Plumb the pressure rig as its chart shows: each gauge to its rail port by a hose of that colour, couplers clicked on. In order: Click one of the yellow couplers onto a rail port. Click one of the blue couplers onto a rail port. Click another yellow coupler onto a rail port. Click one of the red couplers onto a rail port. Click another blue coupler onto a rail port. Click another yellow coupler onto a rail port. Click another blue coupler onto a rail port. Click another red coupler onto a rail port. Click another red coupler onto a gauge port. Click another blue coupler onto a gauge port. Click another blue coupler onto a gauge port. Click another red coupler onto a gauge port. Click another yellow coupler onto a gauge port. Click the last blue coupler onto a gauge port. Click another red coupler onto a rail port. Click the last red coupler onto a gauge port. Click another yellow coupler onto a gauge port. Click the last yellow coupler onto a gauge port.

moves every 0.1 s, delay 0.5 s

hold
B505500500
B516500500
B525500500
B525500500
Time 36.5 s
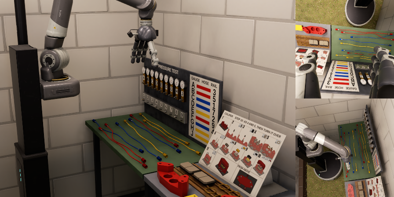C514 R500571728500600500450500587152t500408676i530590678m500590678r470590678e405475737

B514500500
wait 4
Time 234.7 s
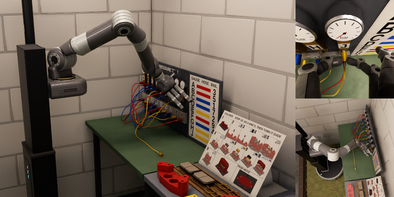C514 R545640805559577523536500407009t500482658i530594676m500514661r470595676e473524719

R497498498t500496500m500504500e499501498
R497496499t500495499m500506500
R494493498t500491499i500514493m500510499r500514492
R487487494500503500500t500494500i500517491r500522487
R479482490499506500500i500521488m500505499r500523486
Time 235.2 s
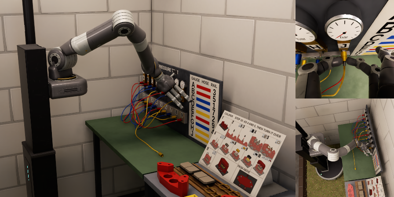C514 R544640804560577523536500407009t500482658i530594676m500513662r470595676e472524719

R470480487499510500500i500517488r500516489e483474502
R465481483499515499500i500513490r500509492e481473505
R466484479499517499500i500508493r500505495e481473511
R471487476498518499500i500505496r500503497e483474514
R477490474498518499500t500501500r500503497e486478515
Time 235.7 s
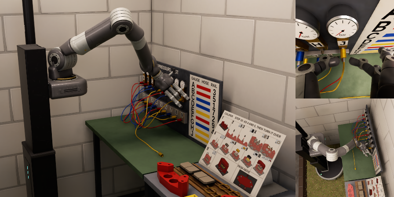C514 R541636802560577522534500406026t500474657i530604671m500523661r470606671e469520717

R482494471498519499500i500501499r500503497e488483514
R487497468498519500500r500503497e491488513
R491500468498519500500r500503497e495491511
R493504468497519500500i500503497r500503497e501497511
R494509470497518500500r500503497
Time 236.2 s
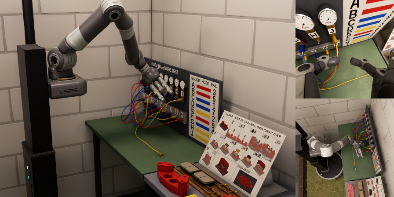C514 R524626791565576504507499400029t500473658i530623658m500524661r470619662e459505720

R495515472498518500500r500504496
R496522474498519500500
R497530478497519500500i500504496r500506495e528524513
R498538481497519500500e533532514
R498544484498518500500e533538517
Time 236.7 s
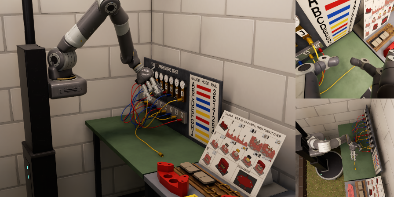C514 R517625773563575479473496404028t500473658i530621660m500524661r470617664e455499726

R498547485498518500500i500504496r500505496e532541517
R497549486498518501500r500505496e530544517
R498550486498518501500r500505496e526545515
R498550486498518500500r500505496e523547513
R498549486498518500500e519545511
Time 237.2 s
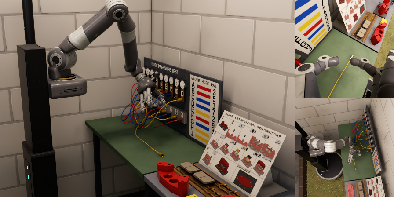C514 R516639759551574456441493420028t500473658i530622659m500524661r470617664e466509732

R498547486498517500500e515543508
R498543487499515500500r500502498e512542505
R499532490500511500500e507530501
R499520494500507500500e504520501
R499509497
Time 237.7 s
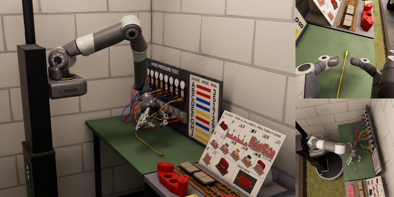C514 R514667750532572438417490446028t500473658i530622659m500524661r470623659e481534741

R500502500500501500500
R500500500
hold
R500501499
R502505495500499500500
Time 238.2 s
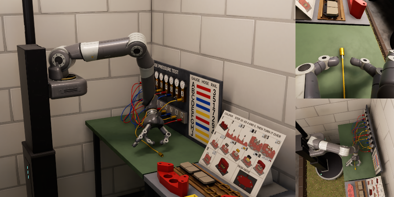C514 R514686744516570431406489468028t500473658i530622659m500524661r470623659e487553744

R504510490500498500500
R505516487500498501500
R505519487500498501500t500504500i500503497m500495500r500502498
R504516491t500505500
R502510496m500494500e500508493
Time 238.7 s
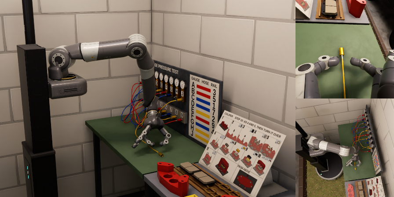C514 R514688743514570430405489470028t500473658i530622659m500524661r470623659e487554744

R501504498t500504500m500494500
Rt500503500m500494500
Rt500503500m500494500
Rt500504500m500494500
Rt500499499m500499499
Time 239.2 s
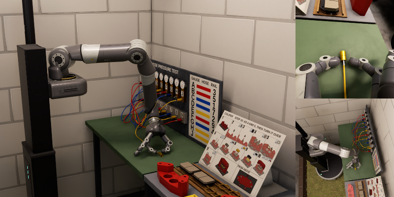C514 R516697737515570430406488467021t500477658i530621660m500521661r470622659e488561742

Rt500506496i500501499m500489493r500500499
Rt500511493i500498501m500481487r500497502
Rt500509495i500496503m500486492r500496504
Rt500511494i500497502m500485492r500496503
Rm500485492r500497503
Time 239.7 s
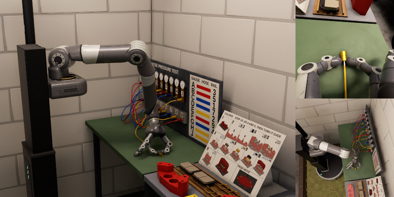C514 R516697737516570431406488467011t500480658i530621660m500514661r470622659e488562741

R500496500t500512493i500502499m500484491r500496503
R499489500500499499500i500503498m500483491r500493505
R493480497501497499500t500513492m500482490r500494505
R485473495501494499500t500512493i500499501m500483491r500493505
R480472496500490499500t500510494i500496503m500486493r500492505e493467490
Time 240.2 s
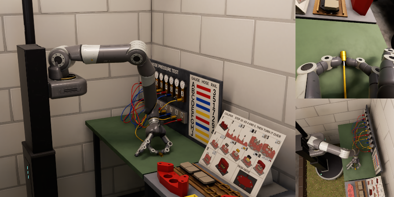C514 R516697737515570431406488467010t500480658i530612667m500513659r470619662e488562741

R478474501500486499500i500495503r500495503
R484477510501484500500t500512493i500496503m500484491r500495503
R491478520501483500500t500510494i500497502m500487493r500494503
R497479527501482500500t500512493i500496503m500484491e495482506
R500480531501482500500t500510494i500498501m500487493r500495503e495483505
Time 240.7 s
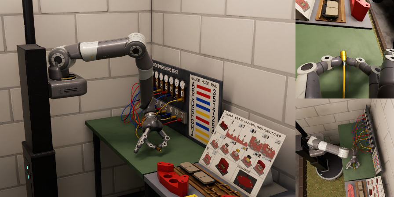C514 R512687736521571433409489460009t500480659i530614666m500512660r470611668e486552739

R502480531501483500500t500512493m500484491r500495503e494483506
R503479532501482499500t500514491m500481489r500495502e493482505
R503478533502482499500t500516490i500498501m500478487r500498501e492481503
R503479532501482500500t500518488i500496502m500476484r500499500e492482502
R503480532501482500500m500475483r500498500e492483500
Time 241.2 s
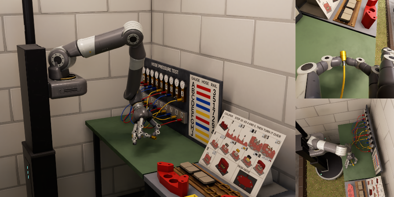C514 R506676744540572443425491435009t500480659i530608670m500512660r470602673e483538739

R503480533502482500500t500520487i500496502m500473482r500499500e491482498
R504479532502482499500i500497502e491482496
R504479532502482499500t500521486i500496502m500472481r500501500e490482494
R504479532502482500500e489482493
R504479532502482500500e488482492
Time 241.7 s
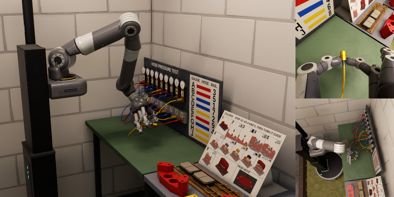C514 R508663764559573464455493411009t500480659i530604672m500512660r470597676e478528741

R504479532502482500500i500498500m500471480r500498501e488483491
R505480533502481500500
R510481534502482500500i500497501
R515482534502483500500
R522487533502486500500
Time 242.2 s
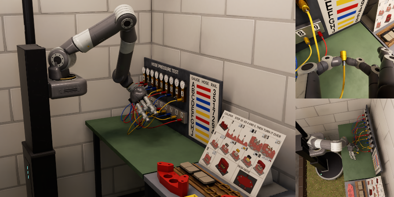C514 R509652781567573486485496401009t500480659i530599675m500513660r470597676e473518739

R530492530502489500500e502504498
R534498526501493500500e508511500
R534502521501497500500
R527503515
R518502509
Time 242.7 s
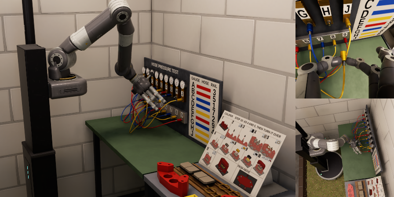C514 R514641803567573514522498402009t500480659i530596676m500513660r470595676e467510736

R508501503
R502501500i500499501m500472482r500499500
Rt500517488i500496502m500477487r500496501
Rt500514491i500493503m500482491r500495502
Rt500512492i500496501m500486493
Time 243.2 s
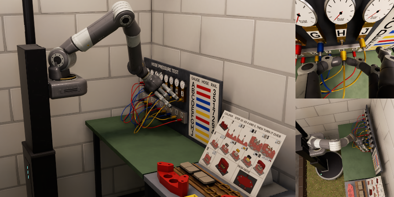C514 R530640815565573520530499405009t500480659i530595676m500513660r470595676e470514739

Ri500499500r500500501
Ri500503499r500502499
R501499500500499500500
R504499501501498499500i500503499r500502498
R506499502
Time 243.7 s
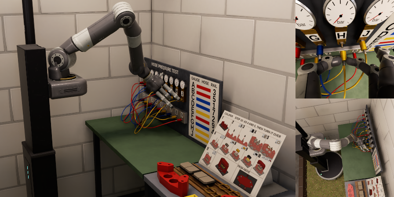C514 R531641816566573520530500405009t500480659i530591678m500513661r470591678e471515740

R506500503
R506500504
R506500504
R508499503
R510499504500500499500i500501499m500483491r500501500
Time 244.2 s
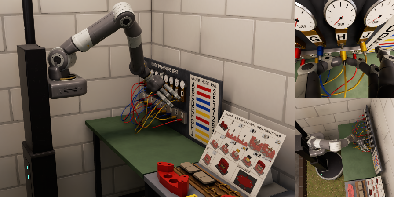C514 R532640816566572522531500405009t500481659i530593677m500513661r470592677e471515739

R512499505t500513492m500480488
R514498506t500515491m500477486
R514499505t500516490m500474483
R511499504t500517490m500471479
R509499502t500519489m500468477
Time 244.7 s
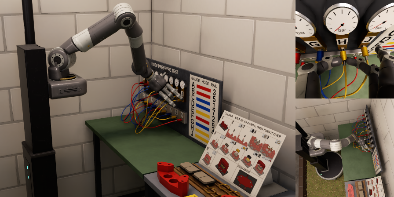C514 R536640818566572522532500405009t500481658i530594677m500513662r470593676e472516740

R505500500
R503500500e501502496
hold
hold
R500500499
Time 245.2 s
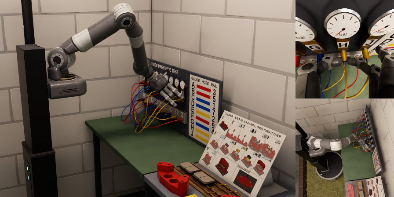C514 R537640819566572522532501405009t500482657i530594676m500514661r470594676e472517742

R498500497t500515492m500475484
Rt500505497m500491495
R499501498t500499500m500501500
R499500499t500498499m500503499
R499499499t500497499m500505500
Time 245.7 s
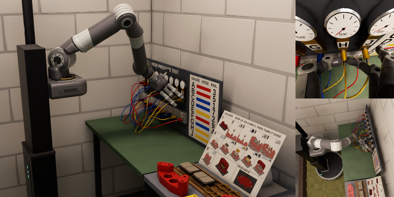C514 R537640819566572522532500405009t500482658i530594676m500514662r470594676e473517741

R498496498t500496499m500506500
R495493497t500492500i500514493m500511500r500514493
R489488495500499501500t500494500i500517491m500508499r500517491
R484484493499498503500t500499500i500521488m500502499r500521488
R477482489498497505500t500493501i500518488m500507499r500518488
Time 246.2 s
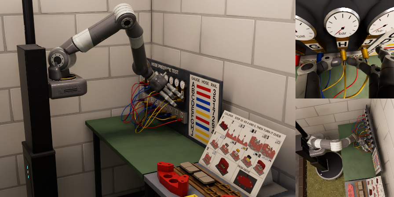C514 R536640819566571522532500405011t500480658i530594676m500514661r470594676e472517740

R473481487497496506500t500487504i500513490m500515505r500513490e472468494
R470481485497495507500t500483512i500508493m500520515r500508493
R469481485497494508500t500483516
R470482486497494508500m500509510
R472484487497495507500
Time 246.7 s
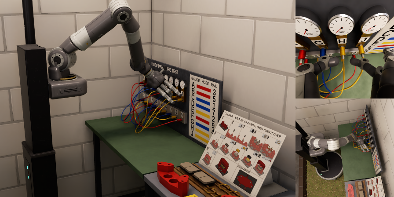C514 R531634816564574523534500406026t500474657i530614666m500523661r470614666e467510739

R479488490498496506500
R487492493499497504500
R494497497
hold
hold
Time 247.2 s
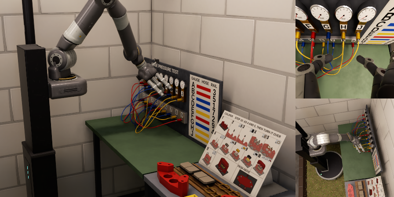C514 R514624807552582524543499410068t500454673i530624657m500545676r470624657e448491738

R500500500
Rt500499500
hold
hold
hold
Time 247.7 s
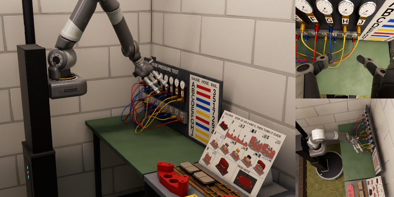C514 R509621804547585524546500411069t500453675i530624657m500545677r470624657e438484741

hold
hold
hold
hold
hold
